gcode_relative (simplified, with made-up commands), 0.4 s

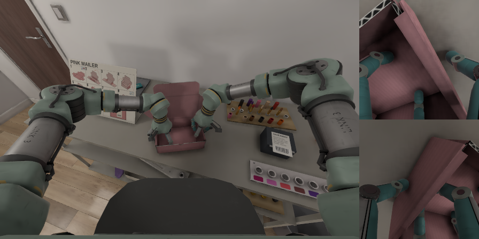R 523 -93 35, -3 18 -98, -13 97 19, 28, tips 0 -27 145, 16 11 144, -17 11 144. L 498 81 17, 0 -2 -100, -12 99 -2, 93, tips 0 56 146, 46 -27 147, -46 -27 146. Base. Head 0 49. Camera 102 0 615, 66 0 -75, 0 -100 0

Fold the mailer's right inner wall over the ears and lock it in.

T1 G91 G1 X0.7 Y-2.3 Z-2.8 A-3.4 B-0.9 C0.1 S12.3
T1 M100 (thumb) 0.0 6.1 -2.0
T1 M100 (index) -7.1 -3.9 -2.9
T1 M100 (middle) 7.6 -4.4 -3.1
T2 G91 G1 X0.0 Y0.6 Z0.0 A0.0 B0.0 C0.0 S102.9
T2 M100 (index) 1.4 -0.6 0.2
T2 M100 (middle) -1.0 -0.4 0.2
